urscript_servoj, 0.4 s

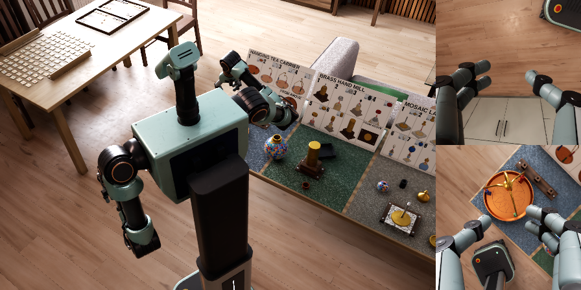R joints 12 44 116 35 -101 125, 511 -419 385, 37 -15 -92, -35 -94 1, 44, tips 0 -31 145, 12 30 146, -12 30 147. L joints -19 2 124 -4 -97 13, 339 269 189, 13 11 -99, -97 -21 -15, 44, tips 0 31 146, 12 -30 147, -12 -30 147. Torso joints 931. Base. Camera -742 343 1546, 60 -33 -73, -52 -85 -5
servoj([0.2119, 0.7649, 2.0216, 0.6133, -1.7662, 2.1764]) # right
rq_move(167) # right
set_thumb([0.000, -0.031, 0.145]) # right
set_index([0.012, 0.030, 0.146]) # right
set_middle([-0.012, 0.030, 0.147]) # right
servoj([-0.3303, 0.0405, 2.1630, -0.0734, -1.7008, 0.2243]) # left
rq_move(166) # left
set_thumb([0.000, 0.031, 0.146]) # left
set_index([0.012, -0.030, 0.147]) # left
set_middle([-0.012, -0.030, 0.147]) # left
set_torso([0.931])
set_base([0.000, 0.000, 0.0000])

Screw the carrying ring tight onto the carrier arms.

halt
